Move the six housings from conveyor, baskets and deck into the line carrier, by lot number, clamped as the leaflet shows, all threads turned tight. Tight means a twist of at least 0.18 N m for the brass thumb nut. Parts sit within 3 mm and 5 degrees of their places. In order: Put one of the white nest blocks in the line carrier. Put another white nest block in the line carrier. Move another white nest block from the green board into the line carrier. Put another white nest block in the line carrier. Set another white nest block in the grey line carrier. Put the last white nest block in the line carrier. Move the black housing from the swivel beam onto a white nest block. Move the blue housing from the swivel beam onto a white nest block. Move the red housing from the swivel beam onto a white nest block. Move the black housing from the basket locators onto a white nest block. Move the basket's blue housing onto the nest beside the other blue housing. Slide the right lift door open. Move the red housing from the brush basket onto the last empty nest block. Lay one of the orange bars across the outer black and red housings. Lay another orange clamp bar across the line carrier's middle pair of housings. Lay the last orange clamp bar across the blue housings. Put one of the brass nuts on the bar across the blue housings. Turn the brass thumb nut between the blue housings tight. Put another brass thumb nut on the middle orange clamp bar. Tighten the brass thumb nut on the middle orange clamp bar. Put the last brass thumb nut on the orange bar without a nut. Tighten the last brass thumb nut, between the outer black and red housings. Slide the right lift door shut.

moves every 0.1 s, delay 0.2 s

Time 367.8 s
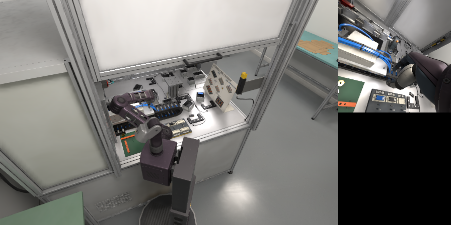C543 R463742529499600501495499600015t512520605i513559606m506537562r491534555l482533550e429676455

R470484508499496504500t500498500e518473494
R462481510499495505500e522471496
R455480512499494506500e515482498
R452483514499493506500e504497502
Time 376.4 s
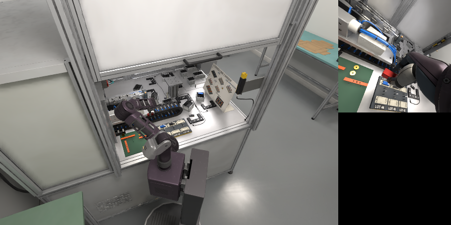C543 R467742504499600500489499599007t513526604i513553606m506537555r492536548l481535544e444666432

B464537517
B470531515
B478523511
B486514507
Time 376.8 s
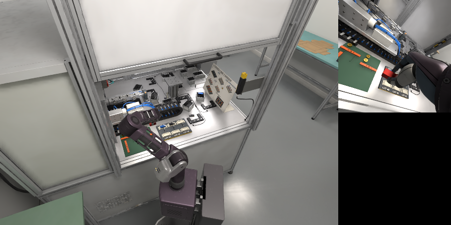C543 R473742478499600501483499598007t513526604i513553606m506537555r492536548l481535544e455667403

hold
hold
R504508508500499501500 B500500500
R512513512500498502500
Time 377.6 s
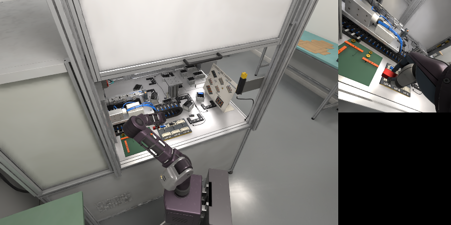C543 R481750481495600500477499597007t513526604i513553606m506537555r492536548l481535544e460671412

R530532529501495505500t500511497i502488496m500501499
R531531528501495505500t500513496i502486496r499500500e531525552
R531531528501496505500t501515495i502485495r499500499l500500499e535526548
R531532529501496504500t502516495i503484495m500500499e538529544
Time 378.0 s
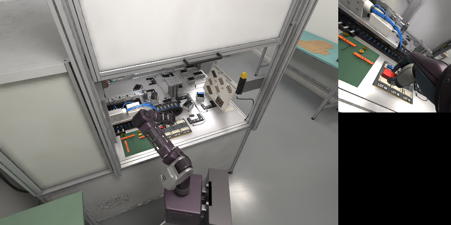C543 R491761492490600500472497596007t513525605i513553606m506537554r492536549l481535544e466679429

R530532529500495504500t502517494i503482494
R530531529500495505500r500501499
R530532529501496505500t502516495
R529533527501496504500
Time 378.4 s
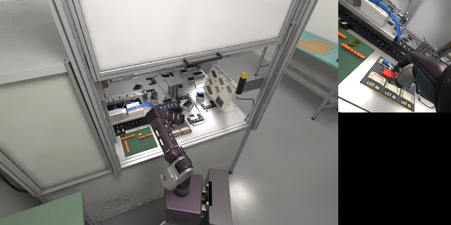C543 R505776505483599499465495594006t513526604i513553606m506538553r491536547l481535543e485693450

R523536522501497503500
R516536515501498502500
R508530507501499501500
R502522502
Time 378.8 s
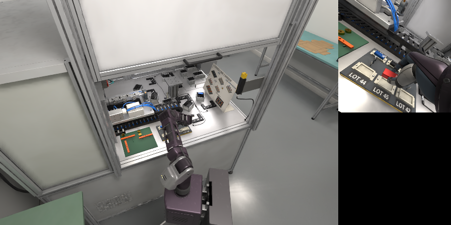C543 R515791515478598498461493592006t513526605i513553606m506538553r491536547l481535543e502707458

R499513500
R498506499t501514496i502485495
R499502498t501509498i502489497
Rt501508498i502491497
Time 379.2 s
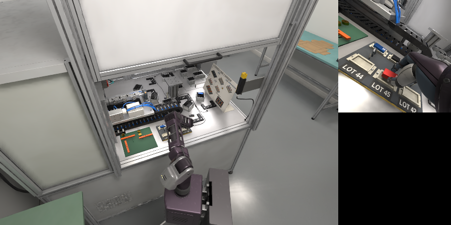C543 R515797516478598499461492592007t513526605i513553606m506538553r491536547l481535543e507711459

Rt501509497m500500501r500499501l501500501
hold
R499499499i501491498
hold
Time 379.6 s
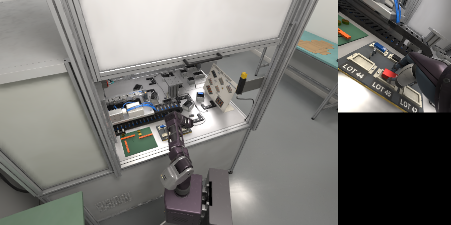C543 R515798515478598499461492592007t513525604i513553606m506538554r491536548l482535543e507711459

hold
hold
hold
hold
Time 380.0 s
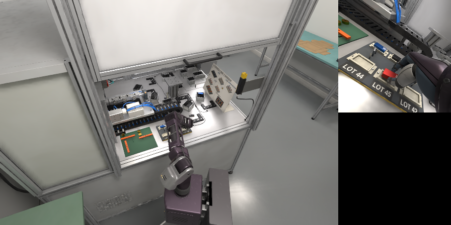C543 R515798516478598499461492592007t513526604i513554607m506538554r491536548l482535544e507711459

R499499499
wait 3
R500500498500502500500
R500500497500505500500
R500501497501505501500
R500502498501503500500
R499503498500501500500
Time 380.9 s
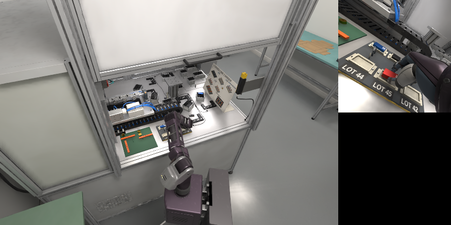C543 R515798515478597500465492593007t513526604i513554607m506538554r491536548l482535544e506710459

R498503498499500501500
R498502498499500503500t502509498m500500501r500500501
R499503498498500504500t502510498i501489497
R500503499498500505500t502511497i501488496m499500500r500500499
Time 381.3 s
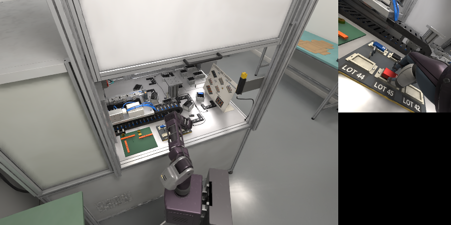C543 R515799515477597500466492594007t513526604i513554607m506538554r491536548l482535544e506711459

R500503500499500505500t503513497i502486496
R500503500499500503500t503515495i502486495m500500498l500500499
Rt503517494i503485495r500501499
Ri502484494
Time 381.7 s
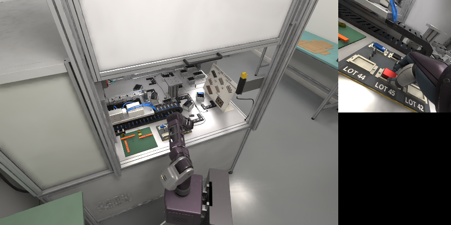C543 R515800515471596498466491594007t513525605i513552606m505538554r491535548l482535544e510712459

Rt502517495i502484495
hold
hold
R499497499
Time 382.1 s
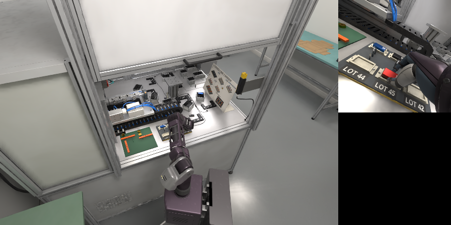C543 R515800515470595498466491594007t513525605i513552606m506538553r491536547l482535543e510713459

R499494499
R499493499
R499494498t502512496i502488496l500501500
R499496498t501508498i501491498
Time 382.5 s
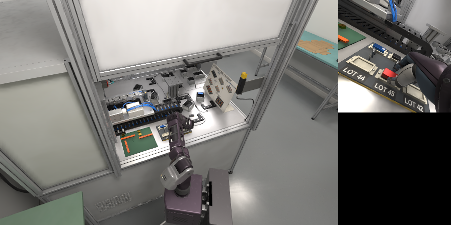C543 R515798515470595498466492594007t514525605i513553606m506537553r491536547l482535543e509712459

Rt501509498m500500501r500500501l500500501
Rr500499501
R500499499m500500502l501499501
hold
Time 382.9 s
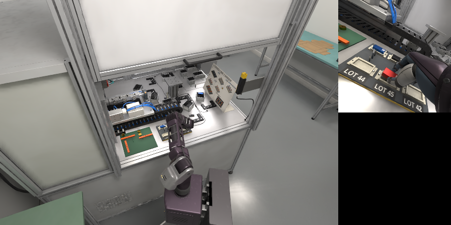C543 R515798515470595498466492594007t514525605i512553607m506537553r491536548l481535543e508711459

hold
R499499499500499498500
R500499499499498496500
R500499499499497494500t500509497
R500499499499496493500
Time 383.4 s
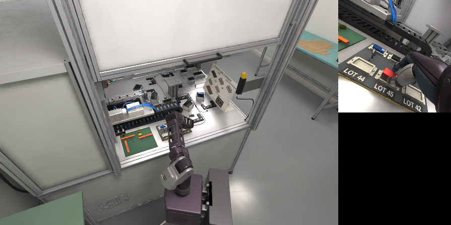C543 R515798515472596497465493594007t514525605i512554607m506537555r492535548l482534544e508711459

R499499500499497494500
R499499499499498495500e501497500
R500499499
R500499499500499498500
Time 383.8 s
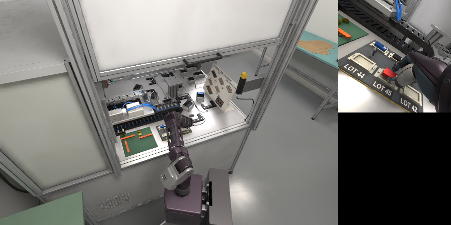C543 R515798515480598494461497592007t514526604i512554607m506537555r492535548l482534544e506711459

R500499499
R499499499500499499500
hold
Rt499509498i502490497
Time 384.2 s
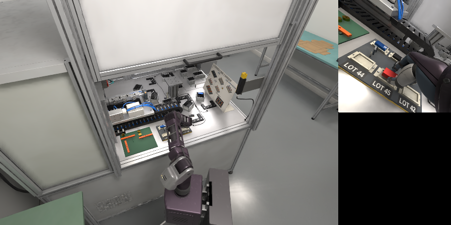C543 R516798515483598494460499592007t514526604i512554607m506537555r492535548l482534544e506710459

hold
hold
R500500498
R499501498502501499500
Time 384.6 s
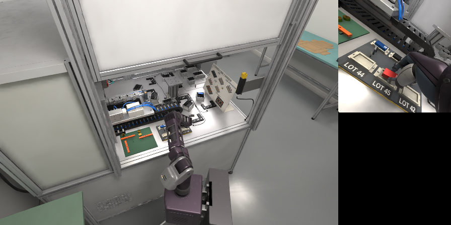C543 R516798515483598494459499591007t512525605i513553606m506537555r492535548l482534544e506710459

R499502498
R499503498
R499503498
R498502498500500501500
